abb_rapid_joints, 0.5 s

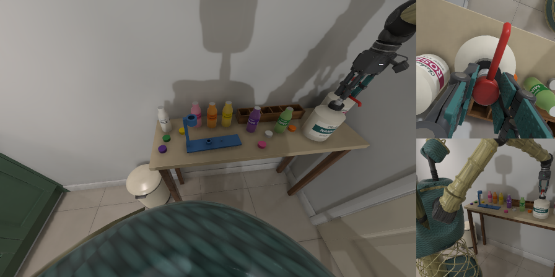R joints 143 13 18 81 -22 -67 158, 842 -203 240, 0 1 -100, -62 78 0, 29. Torso joints 471. Base. Camera 117 38 537, 58 32 -75, 49 -87 0
MoveAbsJ [143.1,12.6,18.2,81.1,-22.1,-67.0,158.2], vmax, fine, tool0;
g_MoveTo 28.7;
Set_torso [471.0];
Set_base [0.0,0.0,0.0];

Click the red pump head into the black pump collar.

MoveAbsJ [142.8,11.4,16.6,81.3,-20.5,-66.2,156.9], vmax, fine, tool0;
g_MoveTo 0.1;
Set_torso [469.7];
Set_base [-0.1,0.0,0.0];
